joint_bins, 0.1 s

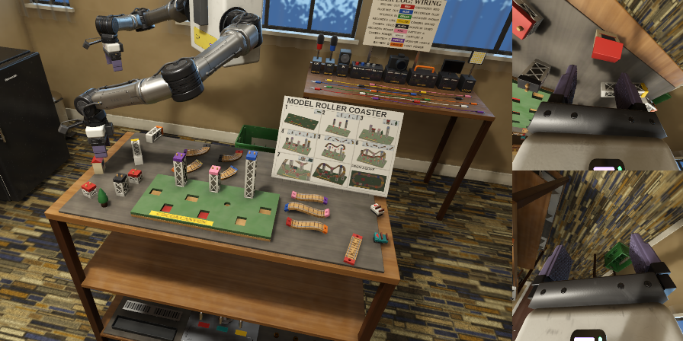R joints 34 66 -39 127 73 -100 50, 385 -340 207, 0 0 -100, 0 -100 0, 94. L joints 80 32 -102 78 86 -71 26, 594 195 111, -2 -1 -100, -37 -93 1, 62. Torso joints 422. Base. Camera 754 1316 782, -48 -65 -58, -83 56 6

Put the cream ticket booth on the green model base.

128 128 128 128 128 128 128 255 127 123 128 122 127 129 123 167 128 128 128 128
